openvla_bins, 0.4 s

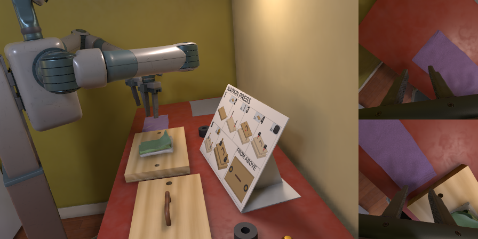R -135 -23 1386, 7 96 27, 70 15 -70, 52. L -212 -88 1594, 20 90 40, 77 11 -63, 51. Base. Camera 565, -14 -92 -36

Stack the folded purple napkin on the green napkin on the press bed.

147 125 132 129 165 159 103 133 130 124 138 176 145 101 128 128 128
